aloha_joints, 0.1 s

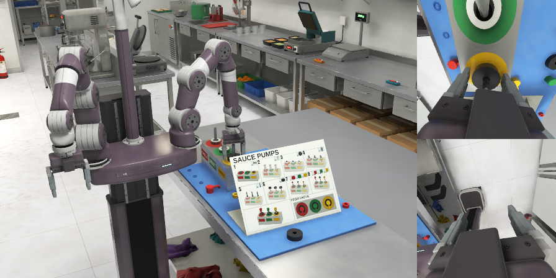R joints 22 2 15 109 0 55 -22, 359 -311 345, 0 0 -100, 0 -100 0, 94. L joints 103 17 27 130 -2 7 64, 5 432 153, -1 1 -100, 27 96 0, 72. Torso joints 876. Base. Camera 1747 -428 1023, -85 36 -37, 41 91 -4
[1.790, 0.288, 0.467, 2.261, -0.031, 0.118, 1.113, 0.77, 0.391, 0.030, 0.259, 1.903, 0.000, 0.951, -0.391, 1.00, 0.876, 0.000, 0.000, 0.000]

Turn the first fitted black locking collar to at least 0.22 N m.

[1.793, 0.287, 0.466, 2.260, -0.015, 0.118, 1.125, 0.77, 0.391, 0.030, 0.259, 1.903, 0.000, 0.951, -0.391, 1.00, 0.876, 0.000, 0.000, 0.000]
